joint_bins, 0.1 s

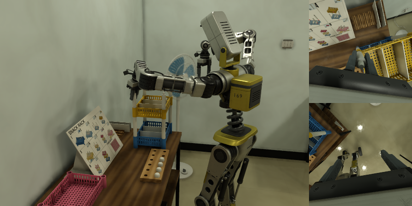R joints -21 133 29 113 -53 77 -143, 377 -278 389, 0 0 -100, 0 -100 0, 110. L joints 109 57 -102 100 -91 79 43, 508 284 332, 30 0 -95, 0 -100 0, 22. Torso joints 471. Base. Camera -735 1477 867, 63 -71 -32, -74 -67 -1

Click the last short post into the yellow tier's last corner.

128 128 128 128 128 128 128 255 128 128 128 128 128 128 128 0 128 128 128 128
